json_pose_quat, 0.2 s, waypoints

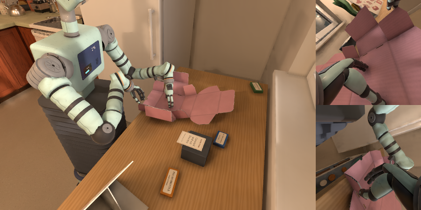R 319 46 873, 41 -12 -90, 13 99 -8, 24, tips 13 21 104, 18 58 105, 4 57 105. L 459 168 794, 0 -1 -100, -42 91 -1, 81, tips 13 11 103, 18 -89 104, 3 -90 105. Base. Camera 621 -710 1497, -20 75 -63, 97 24 -2
{"right": {"position": [0.319, 0.046, 0.873], "rotation": [0.215, 0.056, 0.974, -0.051], "gripper": 0.024, "thumb": [0.013, 0.021, 0.104], "index": [0.018, 0.058, 0.105], "middle": [0.004, 0.057, 0.105]}, "left": {"position": [0.459, 0.168, 0.794], "rotation": [0.001, 0.214, -0.977, 0.004], "gripper": 0.081, "thumb": [0.013, 0.011, 0.103], "index": [0.018, -0.089, 0.104], "middle": [0.003, -0.090, 0.105]}, "base": [0.000, 0.000, 0.000]}

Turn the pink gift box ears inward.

{"right": {"position": [0.315, 0.044, 0.848], "rotation": [0.216, 0.055, 0.974, -0.050], "gripper": 0.023, "thumb": [0.013, 0.022, 0.105], "index": [0.018, 0.056, 0.105], "middle": [0.004, 0.056, 0.105]}, "left": {"position": [0.457, 0.167, 0.782], "rotation": [-0.001, 0.211, -0.977, 0.000], "gripper": 0.080, "index": [0.018, -0.089, 0.105], "middle": [0.003, -0.091, 0.105]}, "base": [0.001, -0.001, 0.001]}
